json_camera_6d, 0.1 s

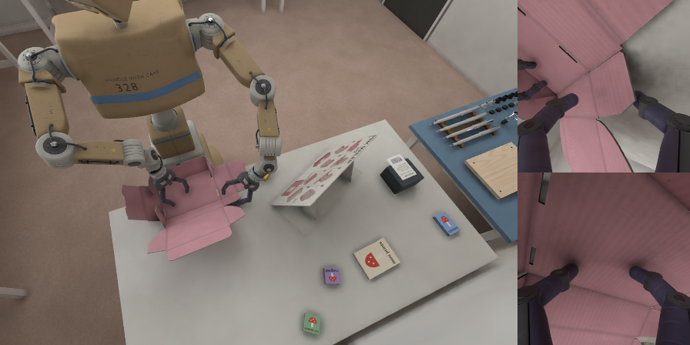R -337 104 1081, 30 67 68, 62 -68 39, 60, tips 0 -38 146, 0 38 146. L -111 104 1057, -62 60 50, 77 59 25, 60, tips 0 39 146, 0 -38 147. Base. Camera 1023, 2 -48 -88
{"right": {"position": [-0.337, 0.104, 1.081], "rotation": [-0.722, -0.305, 0.621, 0.622, -0.679, 0.390], "gripper": 0.060, "thumb": [0.000, -0.038, 0.146], "index": [0.000, 0.038, 0.146]}, "left": {"position": [-0.111, 0.104, 1.057], "rotation": [0.145, -0.538, 0.830, 0.768, 0.591, 0.249], "gripper": 0.060, "thumb": [0.000, 0.039, 0.146], "index": [0.000, -0.038, 0.147]}, "base": [0.000, 0.000, 0.000]}

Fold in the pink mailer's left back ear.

{"right": {"position": [-0.338, 0.108, 1.088], "rotation": [-0.723, -0.310, 0.617, 0.623, -0.678, 0.389], "gripper": 0.057, "thumb": [0.000, -0.035, 0.146], "index": [0.000, 0.038, 0.148]}, "left": {"position": [-0.117, 0.098, 1.069], "rotation": [0.147, -0.535, 0.832, 0.767, 0.593, 0.246], "gripper": 0.060, "thumb": [0.000, 0.039, 0.146], "index": [0.000, -0.038, 0.147]}, "base": [0.000, 0.000, 0.000]}
